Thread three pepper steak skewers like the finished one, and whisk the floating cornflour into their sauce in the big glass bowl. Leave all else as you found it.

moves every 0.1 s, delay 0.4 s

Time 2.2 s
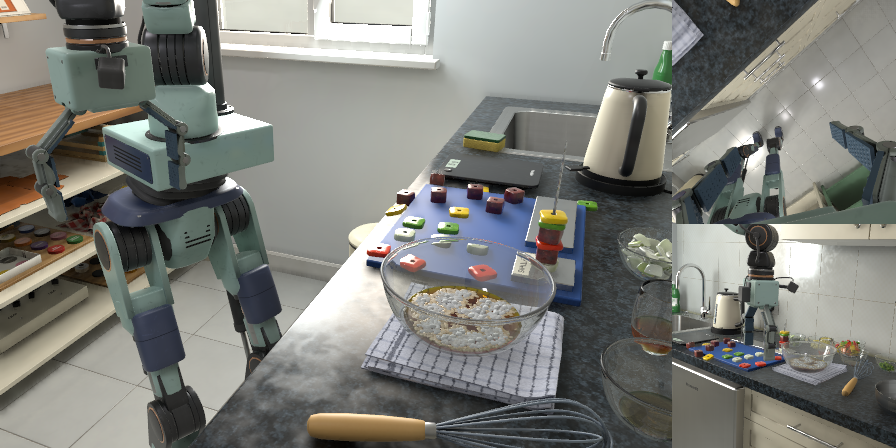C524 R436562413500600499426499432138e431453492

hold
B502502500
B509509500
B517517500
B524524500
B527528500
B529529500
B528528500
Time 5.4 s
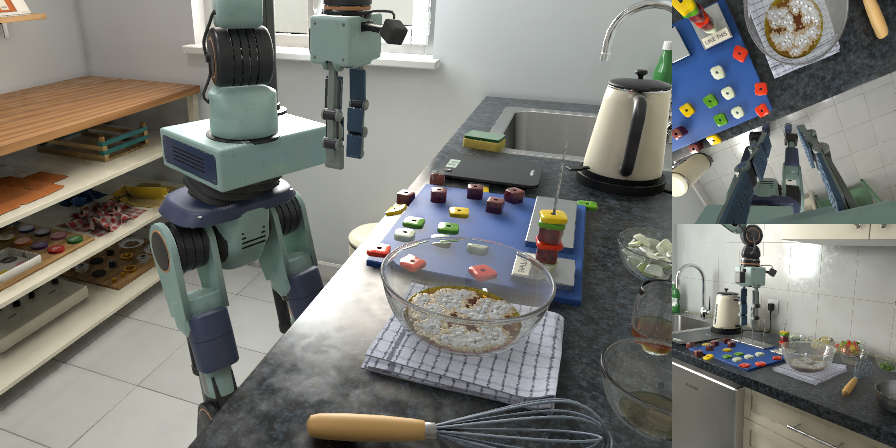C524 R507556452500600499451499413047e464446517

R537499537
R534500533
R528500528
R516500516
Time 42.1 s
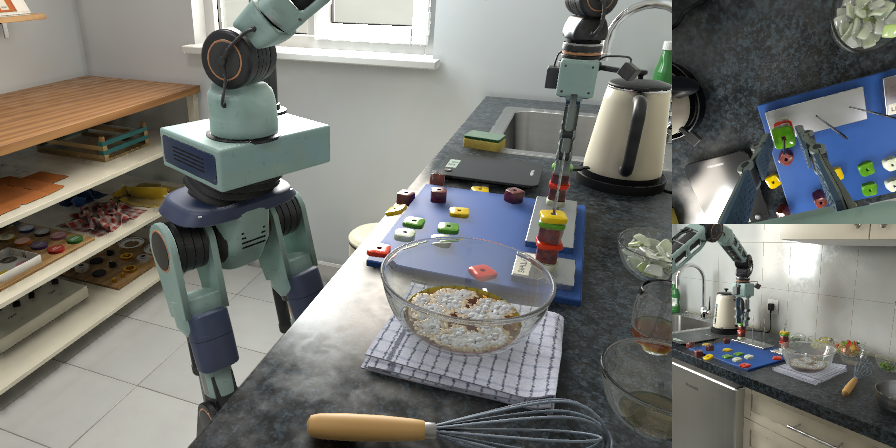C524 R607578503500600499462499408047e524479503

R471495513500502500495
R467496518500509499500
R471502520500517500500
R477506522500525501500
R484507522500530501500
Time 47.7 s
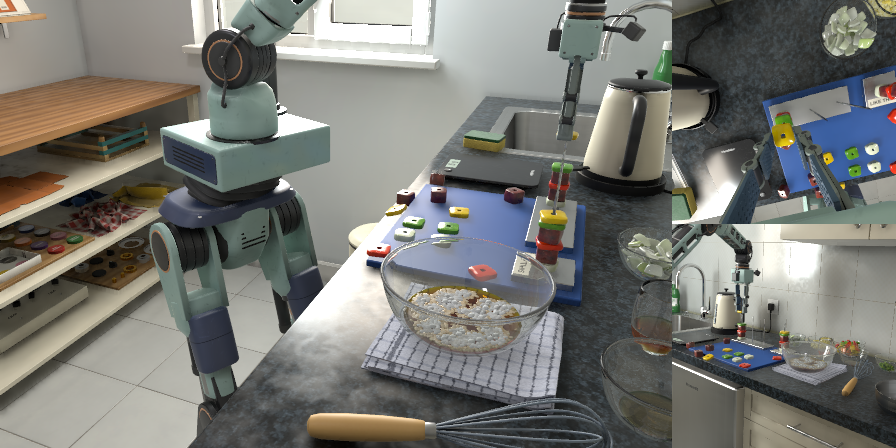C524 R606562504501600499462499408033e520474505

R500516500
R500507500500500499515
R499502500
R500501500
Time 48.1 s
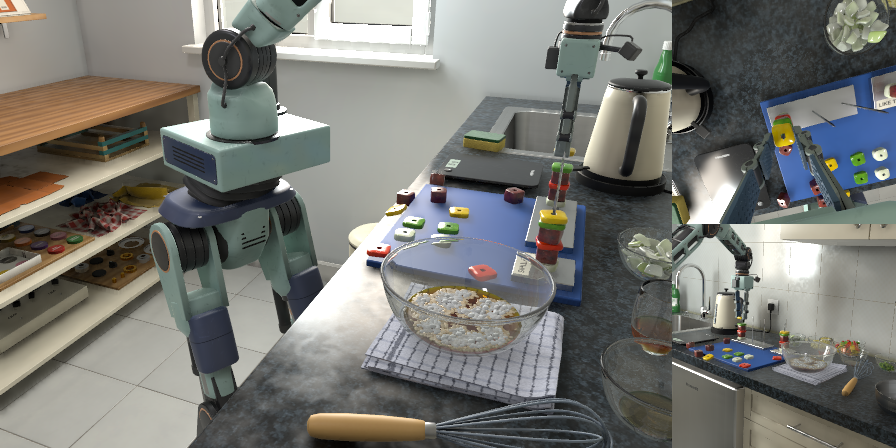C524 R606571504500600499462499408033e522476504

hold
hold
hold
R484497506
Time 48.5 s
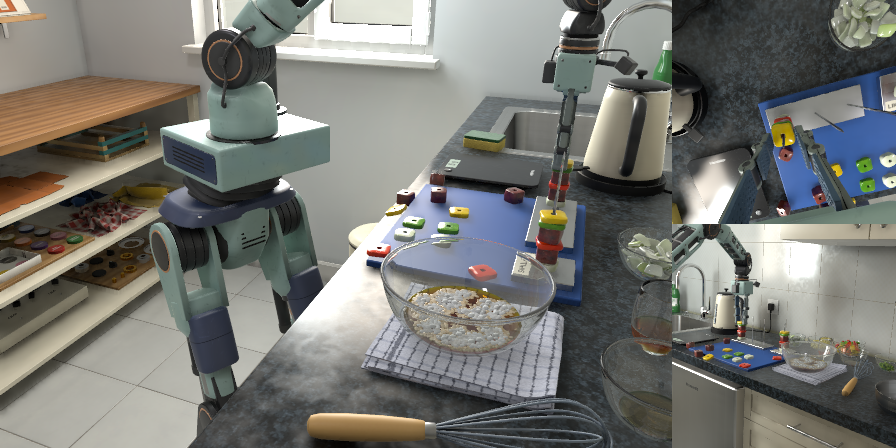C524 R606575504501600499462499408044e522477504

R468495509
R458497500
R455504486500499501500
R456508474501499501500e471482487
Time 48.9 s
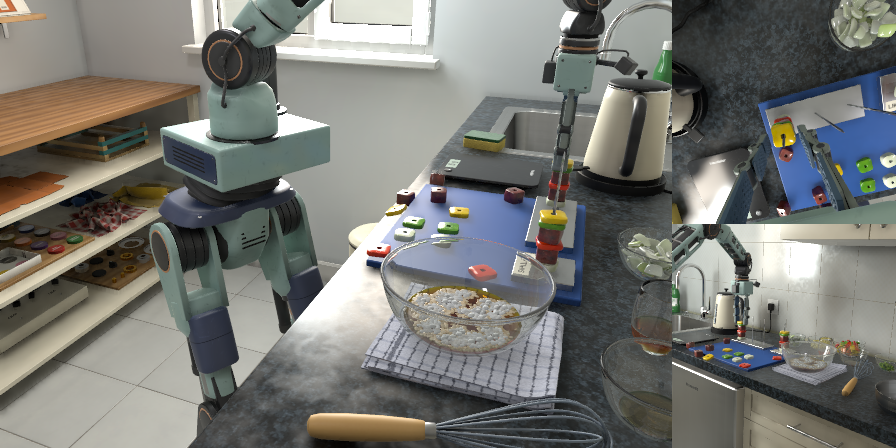C524 R606575504501600499462499408048e522477504

R459508468501499501500
R460508465
R460509464500498501500
R461509464
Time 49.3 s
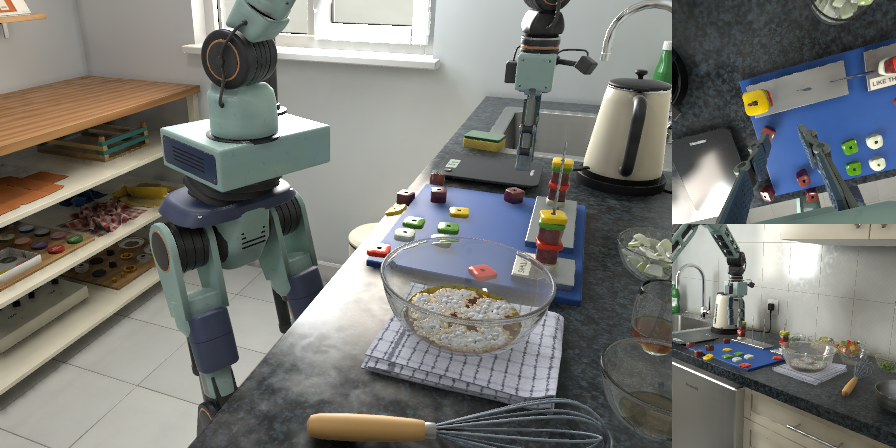C524 R587576502501600499463499407048e510466504

R461509464500499500500
R461509465500499500500
R462509465
R468512470500499501500
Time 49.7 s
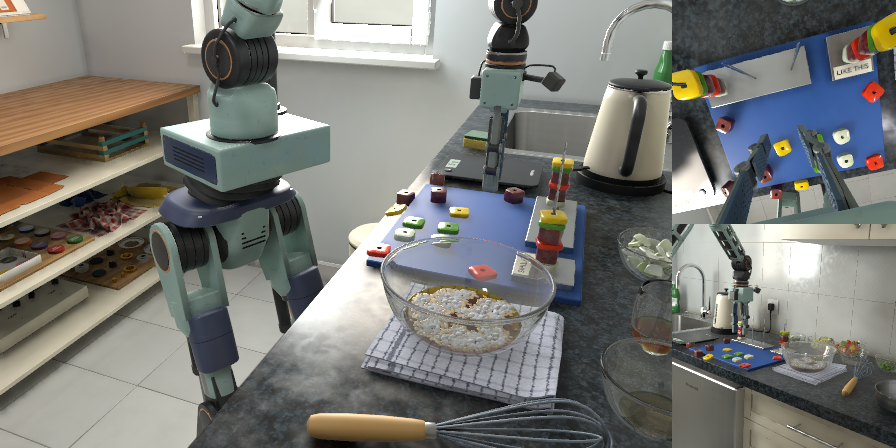C524 R569580487501600499465500406048e499460499

R474515476
R486512487
R494506495
R499502499499500500500
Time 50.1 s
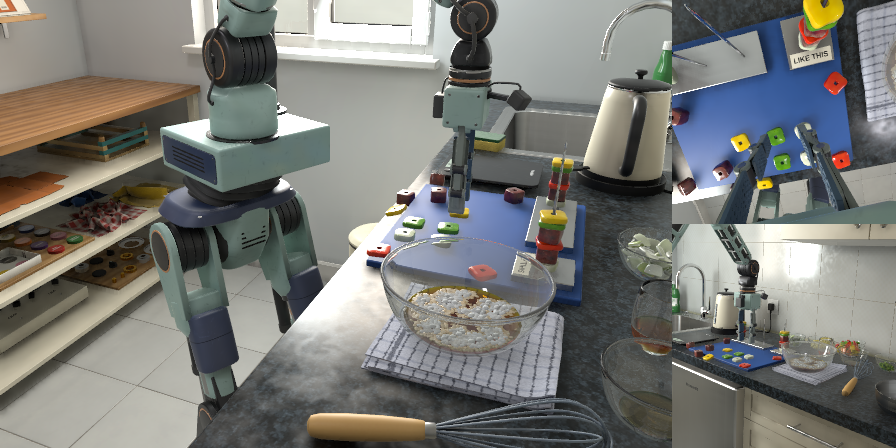C524 R552584472501600500466500406048e489457495

hold
hold
hold
hold
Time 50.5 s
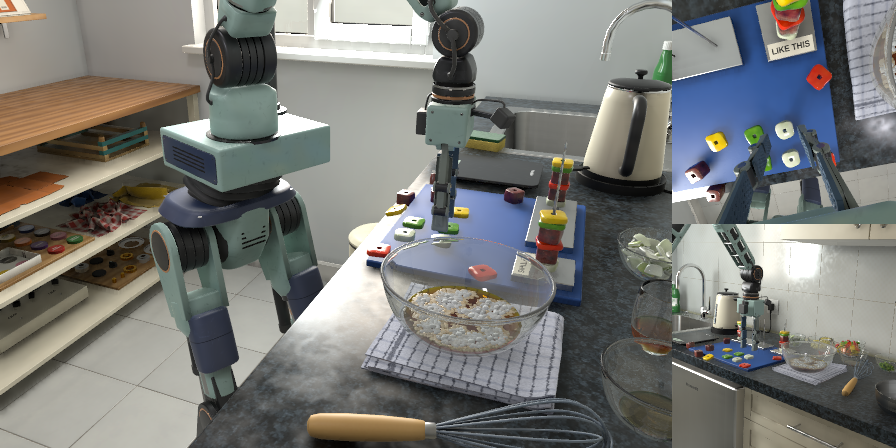C524 R546588467501600500467500406048e487458492

R500509500
R499519500500501500500
R499523500
R500519500
R500511500
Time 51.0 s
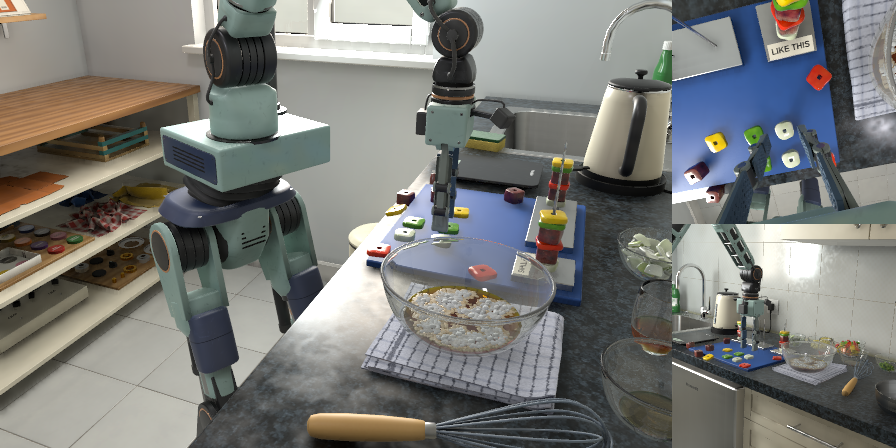C524 R546589467501600499466499406048e487458492

hold
hold
R500500501500500500481
hold
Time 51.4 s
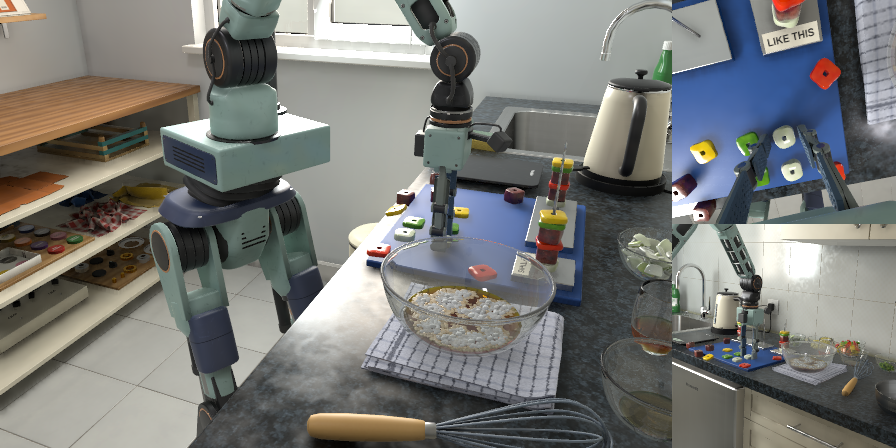C524 R546598467501600499466500406048e492461489

R500500500
hold
hold
hold
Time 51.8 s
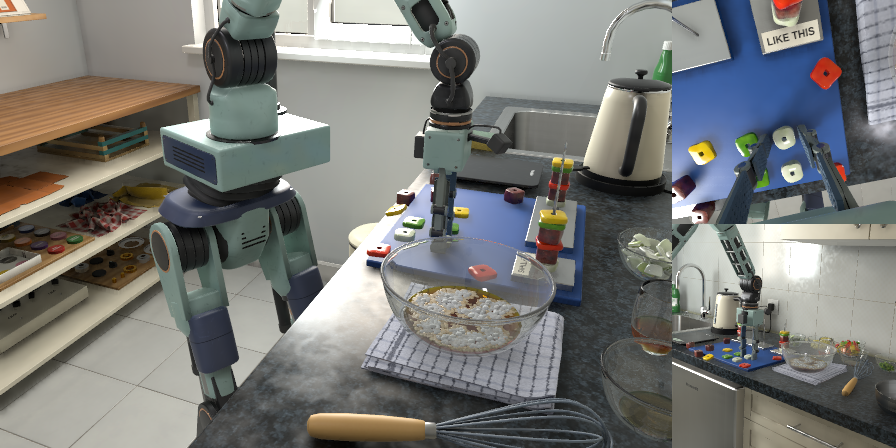C524 R546598467501600499466499406045e492462489

R500498500
R502484501
R506469502
R517464506500501500500
R530466511
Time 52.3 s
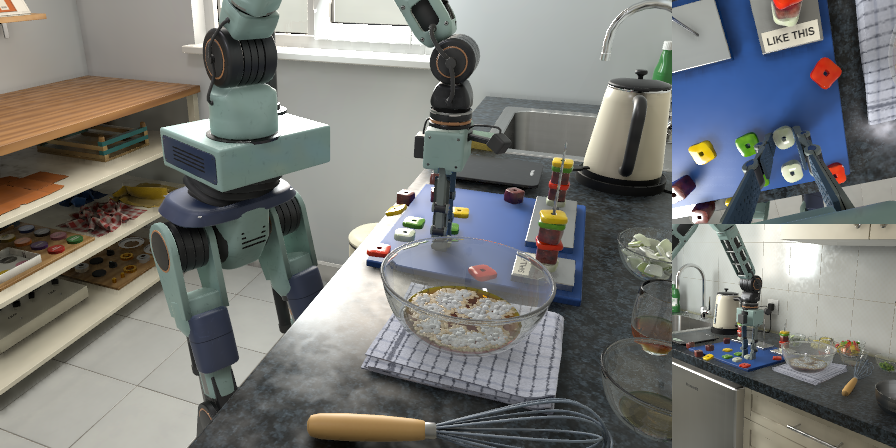C524 R546598467501600499466500406032e492462489

R537469514
R539470515500501500500
R540470516
R539470515500501500500
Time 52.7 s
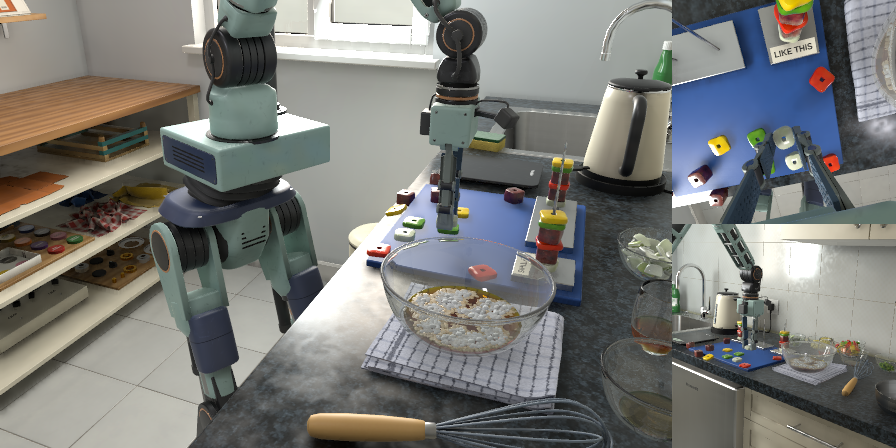C524 R550587468501600499465499406032e489458493

R539471515e516508500
R539473515
R543481515500501500500
R545490516
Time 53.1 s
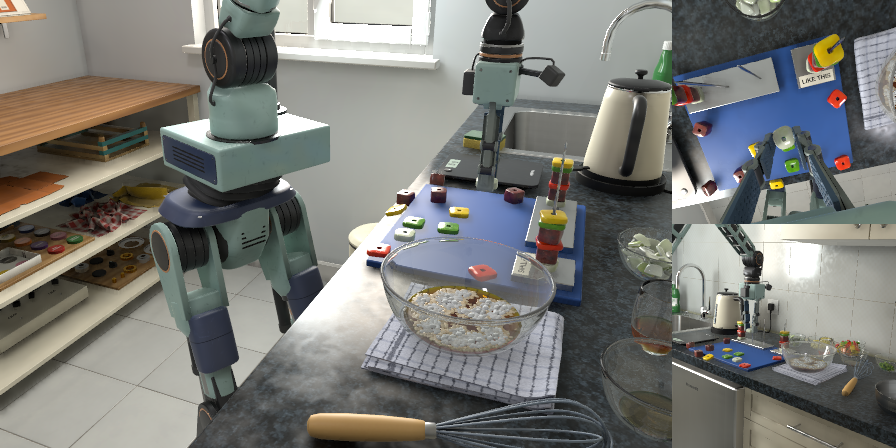C524 R567573474501600499464499407032e494459496

R543497516
R535502513
R521503508500501499500
R507504502
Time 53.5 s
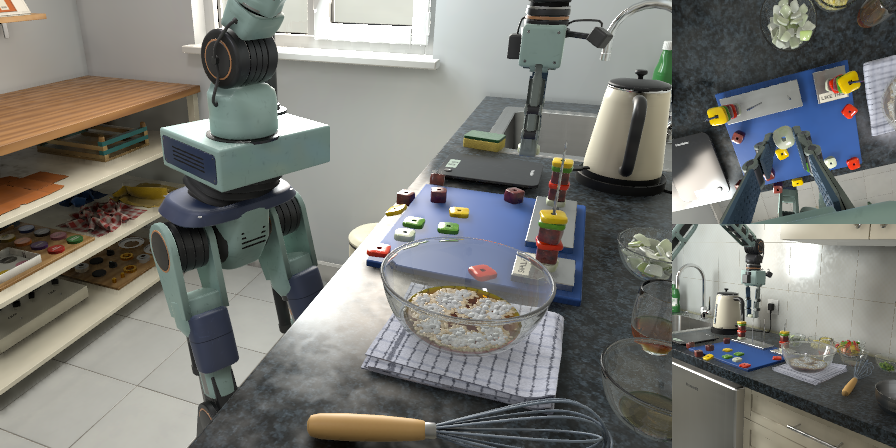C524 R584561481500600499463499407032e503464497

R500502500
R499502499
hold
R499501500
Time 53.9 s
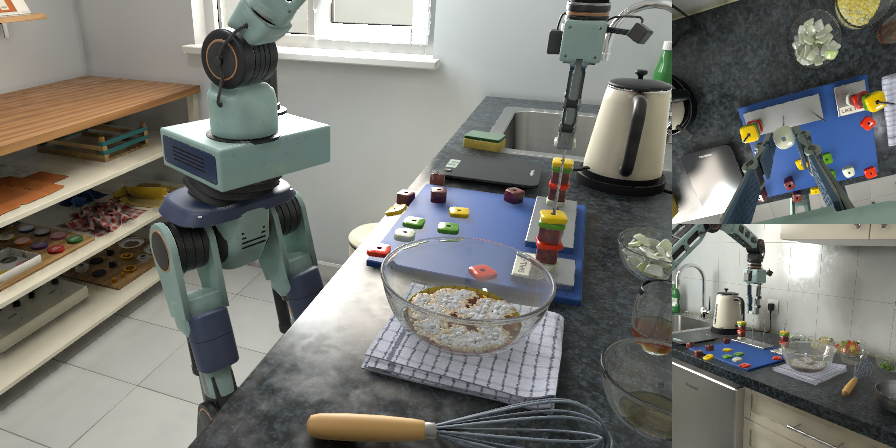C524 R600561486500600499462499408032e515472498

hold
R500500500
hold
R500505499
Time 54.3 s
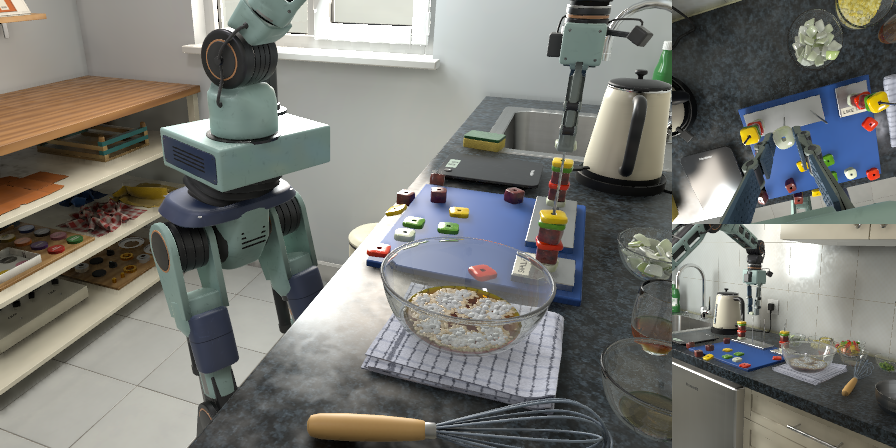C524 R600562486501600499462499408032e515472498

R499511499
R499516499
R500520500
R500530500
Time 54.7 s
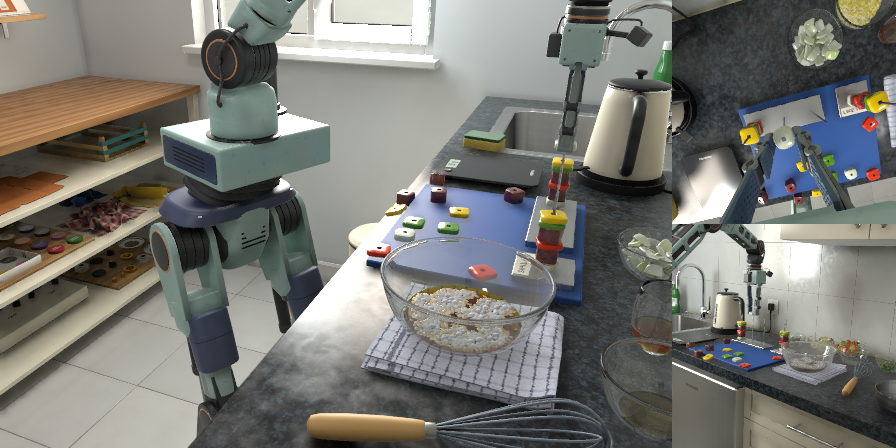C524 R600562486501600499462499408032e515472498

R500539500
R500543500
R500542500
R499535500
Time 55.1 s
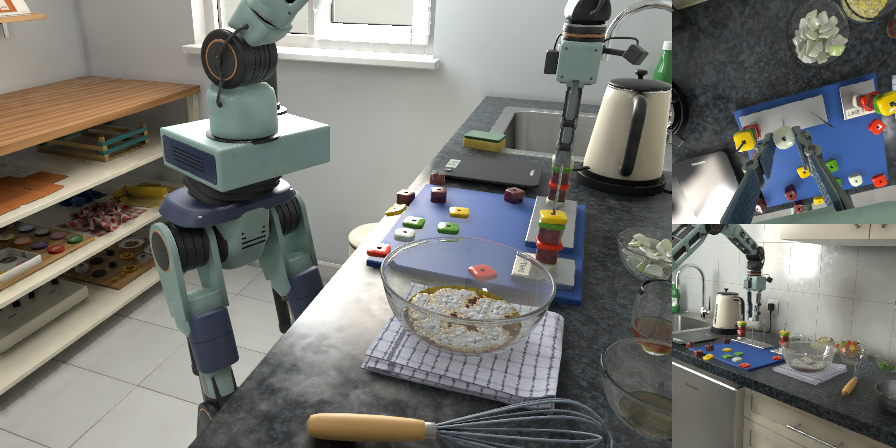C524 R600570486501600499462499408032e516474497

R500527500
R500516500
R500506501500500500516
R499501501
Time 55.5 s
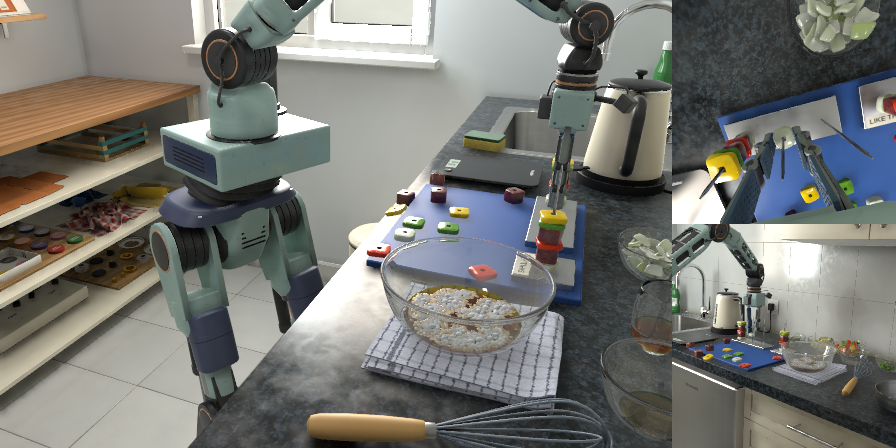C524 R600589486500600499462499408032e521479495

hold
R500501500
hold
hold
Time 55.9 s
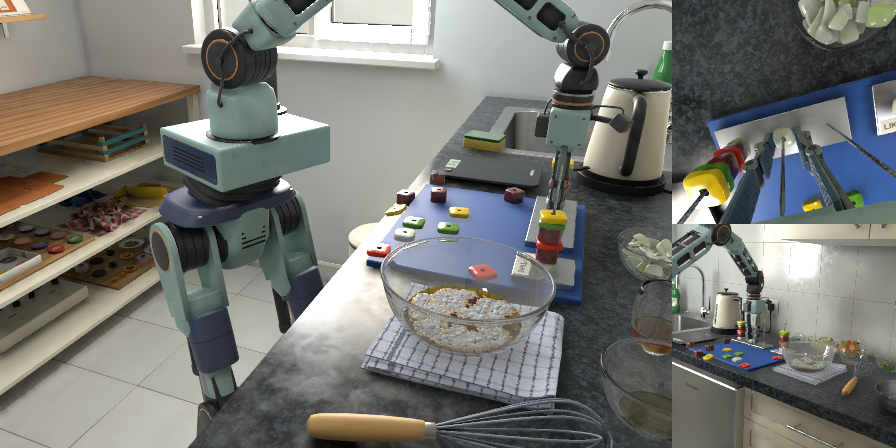C524 R600595486501600499462499408036e523482494

R488493505
R477485511500501500500
R474479517500505499500
R477480523500510500500e480475512
R487486528500519501500
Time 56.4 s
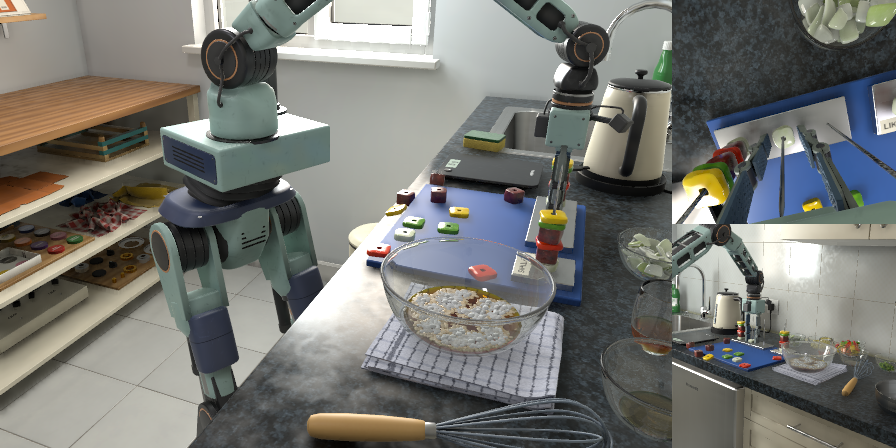C524 R599595486501600499462499408048e523482494

R497492531500527501500
R502496535500530501500
R503498535500530500500
R502502530500525500500
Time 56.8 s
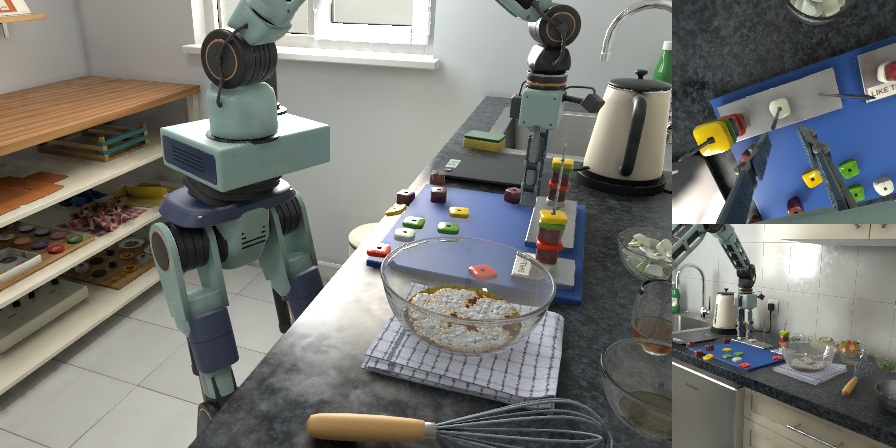C524 R589587493502600499454500411048e514471498

R502506523501519500500
R502507513501510500500
R501505504500503500500
R500502501
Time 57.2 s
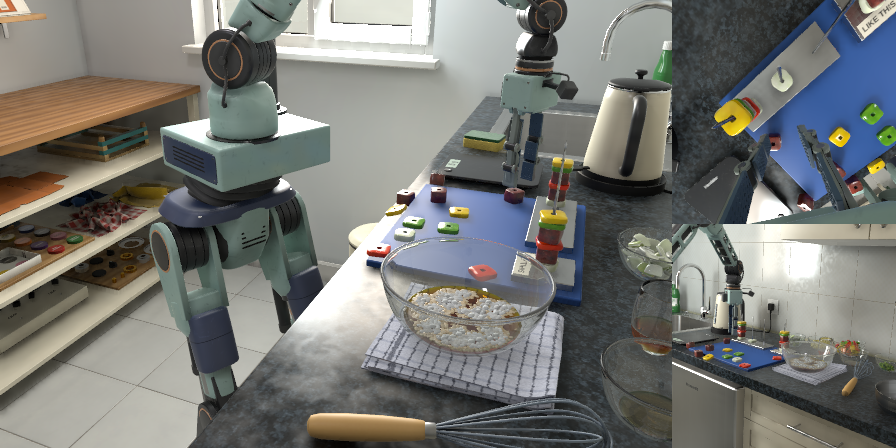C524 R589585508501600499421500438048e514468509

hold
hold
hold
R501508500500502500500
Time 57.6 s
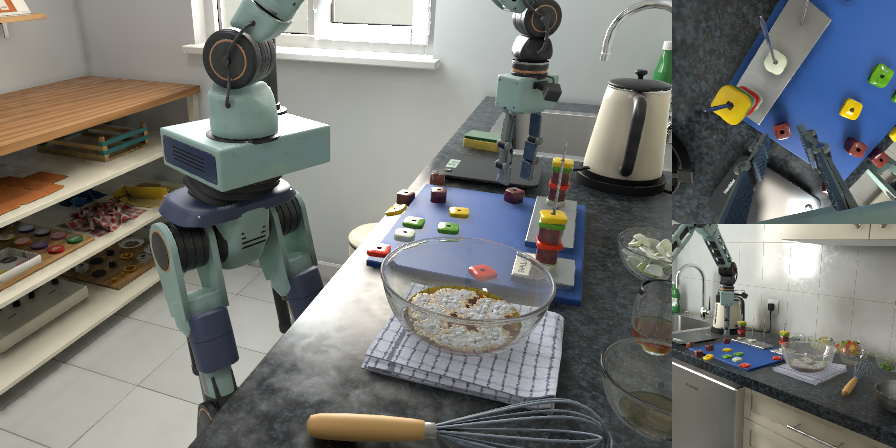C524 R590587515501600499412500453048e516469513

R501516500500504500500
R501522500500503500500
R500522500500501500478
R499514500
R500504500
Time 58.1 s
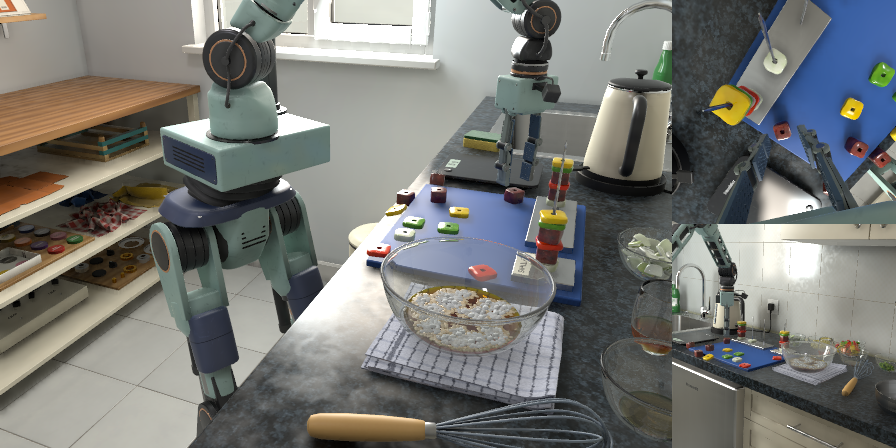C524 R590588515501600499411500455048e517469513

hold
R500497500
R501485500
R501471498500499500500
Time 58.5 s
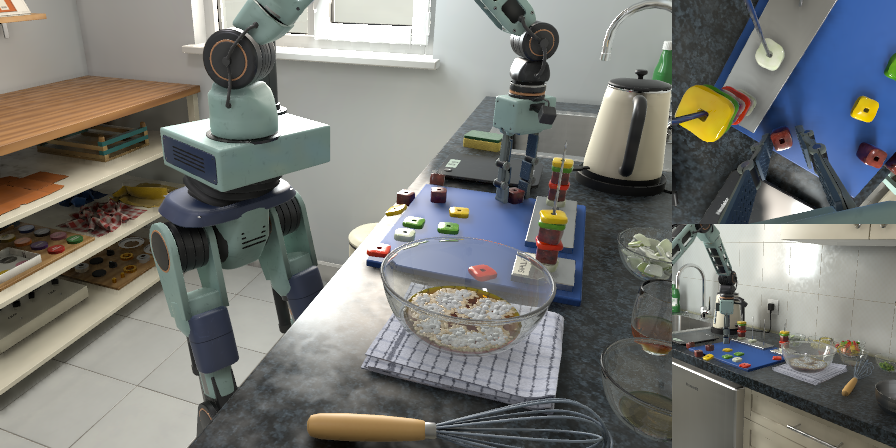C524 R590597515500600499410500457035e521473512

R502460494500492500500
R504456490500485500500
R505455486500481500500
R505456485500480500500
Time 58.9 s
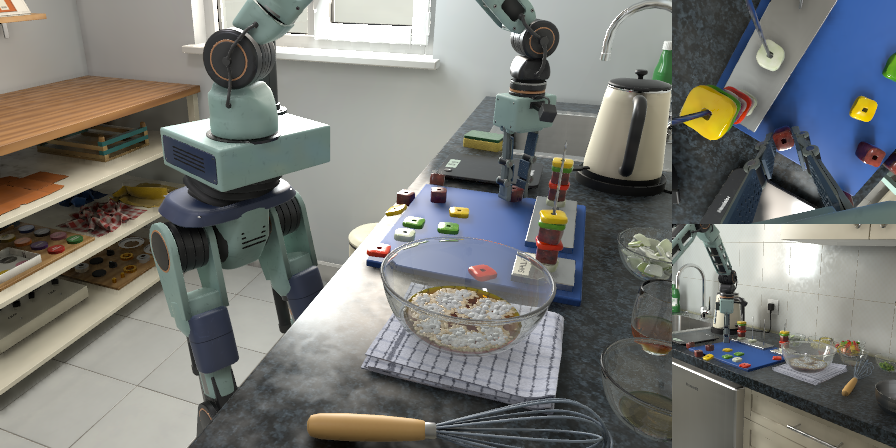C524 R590594515500600499410500457028e520472513

R507457482500478500500
R508463478500478501500
R512476468500478501500
R514490460500478500500
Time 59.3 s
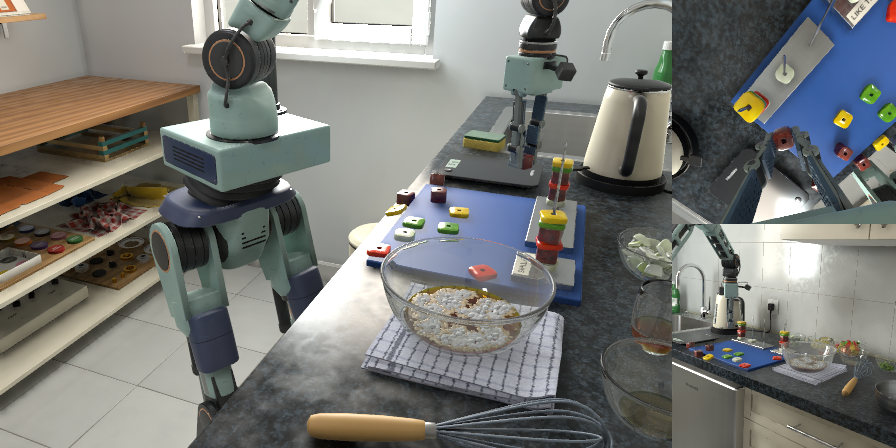C524 R591576511501600499420500441028e513466511

R514500460500482500500
R512502466500487500500
R507503481500493500500
R502504494
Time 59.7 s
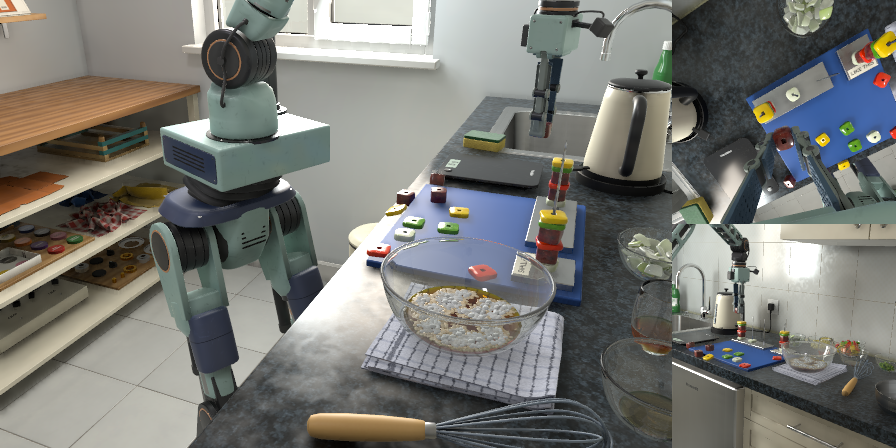C524 R595559500501600499444500417028e510465506

R500503501
R500502501
hold
hold
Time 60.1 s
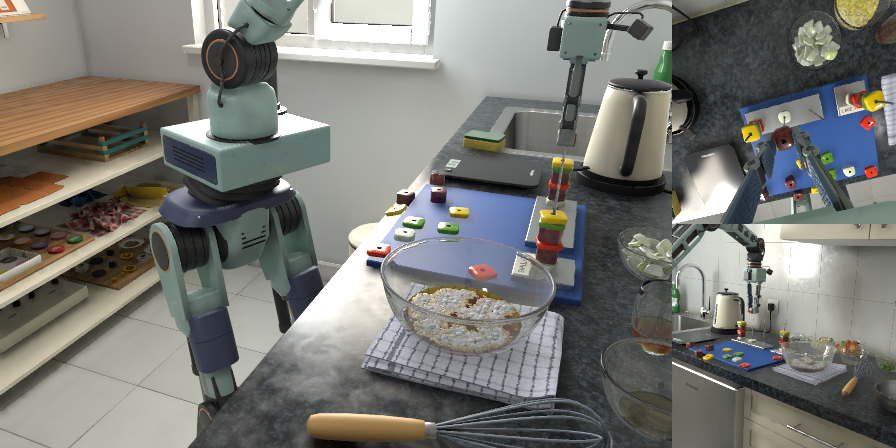C524 R600560486501600500462500407028e514471499

hold
R500505500e500502496
R499510500
R499514500
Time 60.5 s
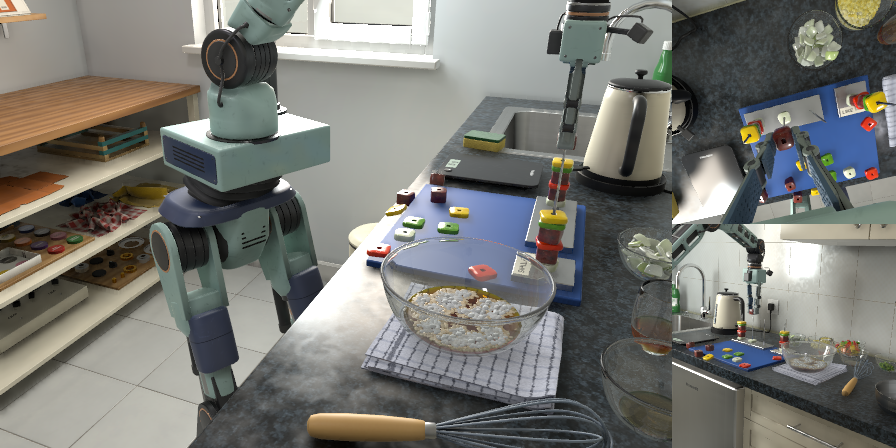C524 R600561486501600499462500407028e514471499

R500517500
R500527500
R500536500
R501539500
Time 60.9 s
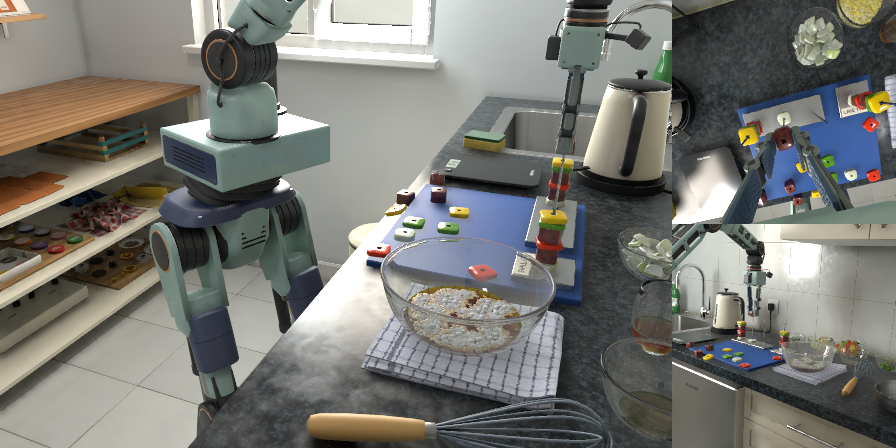C524 R599564486501600499462499408028e515472498

R500540500
R500533500
R499525501
R499514500
